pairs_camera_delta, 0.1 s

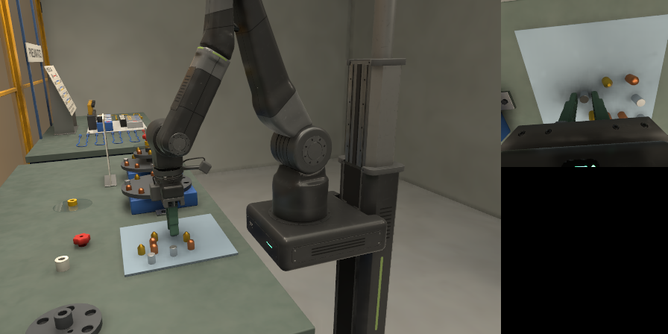R -188 146 926, 2 96 27, 35 25 -90, 26. Base. Camera 417, -2 -96 -27

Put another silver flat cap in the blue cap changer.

position x=+0 y=-1 z=+0 rotation rx=+0.0 ry=+0.0 rz=+0.1 grip=-19
